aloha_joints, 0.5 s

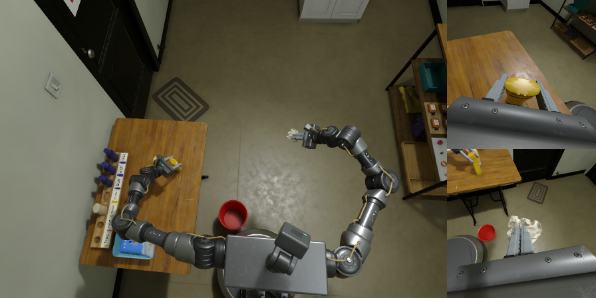R joints 83 34 -65 88 -66 3 -123, 647 -118 1017, 30 64 -71, 95 -17 24, 2. L joints 38 76 -61 83 -24 23 -121, 549 518 813, 61 -50 -61, -63 -78 0, 56. Torso joints 686. Base. Camera 38 122 2344, 36 8 -93, 8 -100 -5
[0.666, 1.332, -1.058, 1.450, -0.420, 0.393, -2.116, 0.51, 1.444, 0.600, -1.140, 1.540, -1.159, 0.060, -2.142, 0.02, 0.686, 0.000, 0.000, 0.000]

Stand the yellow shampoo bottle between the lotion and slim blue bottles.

[0.514, 1.544, -1.055, 1.739, -0.169, 0.160, -1.845, 0.46, 1.445, 0.600, -1.141, 1.538, -1.159, 0.061, -2.144, 0.00, 0.686, 0.000, 0.000, 0.000]
